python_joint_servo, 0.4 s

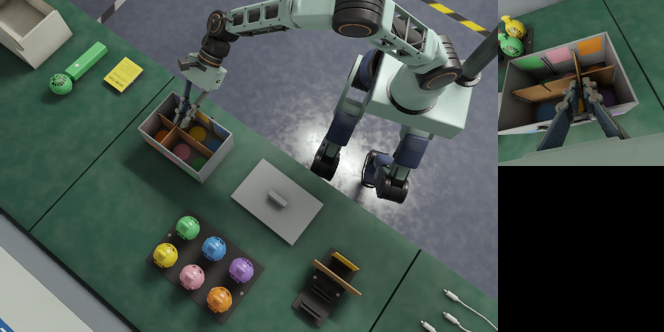R joints 59 42 -27 92 -97 -57 -114, 344 -591 78, 71 -22 -67, -30 -95 0, 10. Torso joints 238. Base. Camera 724 -253 1083, -30 -11 -95, -34 94 0
arm.servo_j([1.023, 0.740, -0.477, 1.603, -1.686, -0.994, -1.994])
arm.gripper.move(0.010)
torso.move(0.238)
base.move(0.000, 0.000, 0.000)

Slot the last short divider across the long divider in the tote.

arm.servo_j([1.010, 0.708, -0.495, 1.594, -1.722, -1.005, -1.947])
arm.gripper.move(0.016)
